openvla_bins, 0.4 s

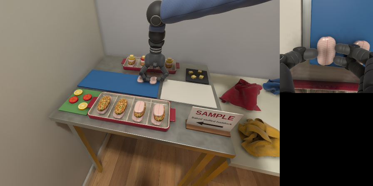R 80 -77 773, 0 75 66, -99 -10 12, 33, tips 0 -29 158, 15 26 159, -15 27 160. Base. Head -2 41. Camera 474, 0 -75 -67

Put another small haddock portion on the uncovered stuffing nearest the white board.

127 122 120 128 128 128 29 128 129 128 128 128 128 128 127 128 128 128 128 128 128
